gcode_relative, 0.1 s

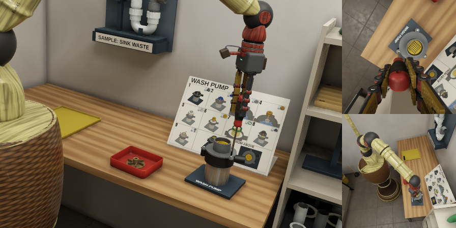R 454 -563 298, -1 0 -100, 84 55 -1, 30. Base. Camera -635 -738 666, 88 32 -36, 38 -92 11

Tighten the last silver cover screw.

G91 G1 X0.2 Y0.4 Z-0.4 A0.0 B0.1 C12.3 S21.2
